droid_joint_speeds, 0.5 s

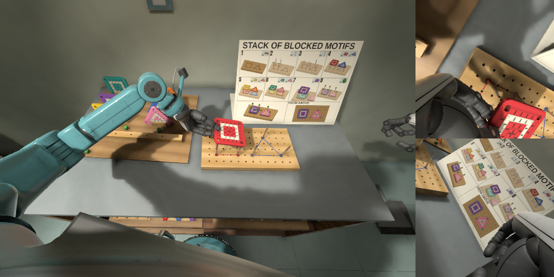R joints 79 71 -76 70 123 -56 -60, 556 -452 121, 8 9 -99, 71 69 12, 9, tips 18 30 107, 18 64 107, 7 43 74. L joints 47 38 -41 108 80 -78 133, 470 69 119, -3 -97 -23, -8 -22 97, 0, tips 16 -39 123, 25 -54 125, 7 -53 124. Torso joints 258. Base. Head 14 55. Camera 158 17 522, 56 14 -82, 24 -97 0

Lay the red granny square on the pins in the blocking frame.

[0.00, 0.00, 0.00, 0.00, 0.00, 0.00, 0.00, 0.90, 0.000, 0.000, 0.000, 0.000, 0.000, 0.000, 0.000, 0.000, 0.000, -0.08, -0.01, -0.03, -0.05, -0.08, 0.09, -0.11, 1.00, 0.000, 0.000, 0.000, 0.000, 0.000, 0.000, 0.000, 0.000, 0.000, 0.000, 0.000, 0.000, 0.000, 0.00, 0.00]
